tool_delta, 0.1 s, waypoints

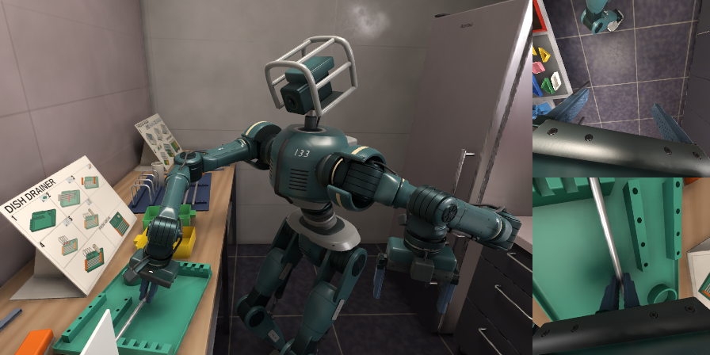R -291 565 605, -31 95 4, -94 -31 12, 9. L 301 432 475, 0 100 0, 96 0 -29, 110. Base. Camera 604, 1 35 93, 100 -3 0

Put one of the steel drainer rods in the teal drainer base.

R500499502500500500491 L500501500 B500500500
